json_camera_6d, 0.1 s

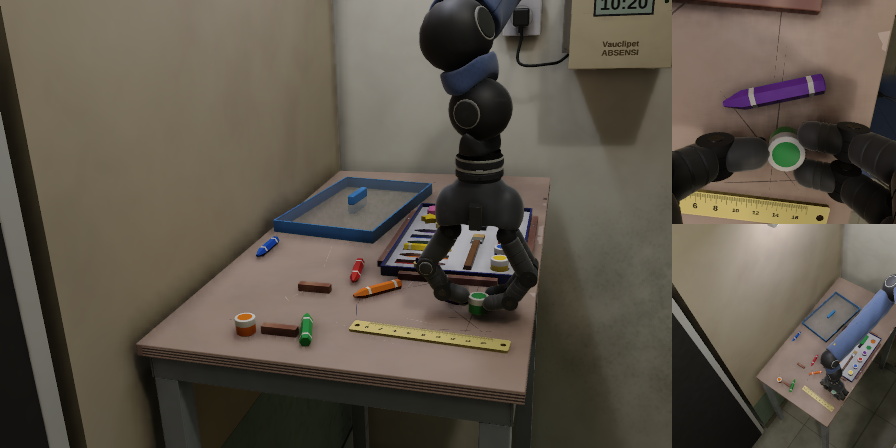R 192 107 948, 5 94 32, 96 5 -29, 18, tips 0 -22 158, 15 19 160, -15 18 160. Base. Camera 437, -5 -94 -32
{"arm": {"position": [0.192, 0.107, 0.948], "rotation": [0.289, -0.326, 0.900, 0.956, 0.046, -0.290], "gripper": 0.018, "thumb": [0.000, -0.022, 0.158], "index": [0.015, 0.019, 0.160], "middle": [-0.015, 0.018, 0.160]}, "base": [0.000, 0.000, 0.000]}

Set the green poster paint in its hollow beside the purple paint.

{"arm": {"position": [0.196, 0.088, 0.956], "rotation": [0.288, -0.326, 0.901, 0.956, 0.045, -0.289], "gripper": 0.003, "thumb": [0.000, -0.020, 0.157], "index": [0.015, 0.016, 0.159], "middle": [-0.015, 0.016, 0.159]}, "base": [0.000, 0.000, 0.000]}
